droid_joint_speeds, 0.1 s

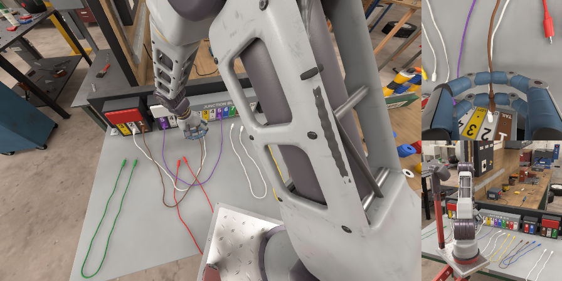R joints -53 42 105 -24 43 -44, 608 374 72, 15 -27 -95, -42 85 -31, 0, tips 18 -6 130, 18 5 130, -18 10 129, -18 -11 129. Torso joints 484. Base. Head 16 55. Camera 242 210 594, 55 16 -82, 28 -96 0

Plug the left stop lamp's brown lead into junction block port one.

[-0.04, 0.25, -0.16, -0.12, -0.01, 0.13, 1.00, 0.000, 0.000, 0.000, 0.000, 0.000, 0.000, 0.000, 0.000, 0.000, 0.000, 0.000, 0.000, 0.000, 0.000, 0.000, 0.00, 0.00, 0.00]
